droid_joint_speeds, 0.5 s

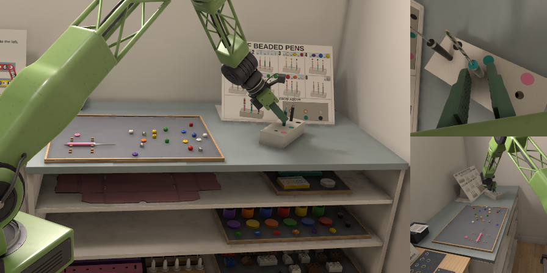R joints 13 48 91 -81 29 114, 1015 -332 68, 40 -58 -71, -83 -56 0, 24. Torso joints 547. Base. Camera -543 -702 579, 86 36 -35, 41 -91 8

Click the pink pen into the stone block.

[-0.08, -0.17, 0.15, 0.08, 0.06, -0.03, 0.76, 0.000, 0.000, 0.000, 0.000]
